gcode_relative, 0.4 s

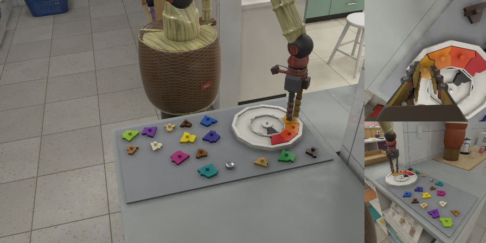R 626 74 58, 1 0 -100, 36 -93 0, 22. Base. Camera 1355 -892 922, -67 44 -60, 58 81 -6

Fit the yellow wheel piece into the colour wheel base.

G91 G1 X-18.8 Y-35.7 Z27.4 A-0.1 B0.1 C-0.5 S21.8
